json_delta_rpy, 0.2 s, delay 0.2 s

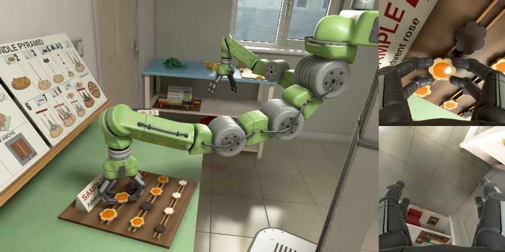R 594 -329 130, 0 0 -100, 60 80 0, 126, tips 18 -74 147, 18 74 147, -18 74 147, -18 -74 147. L 507 581 22, 0 0 -100, -62 -78 0, 28, tips 18 23 130, 18 -21 131, -18 -21 130, -18 22 131. Base. Camera 25 1065 566, 44 -80 -41, -86 -50 5

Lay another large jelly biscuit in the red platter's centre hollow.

{"left": {"position": {"x": -0.1, "y": 0.3, "z": 1.2}, "grip": 0.10}}
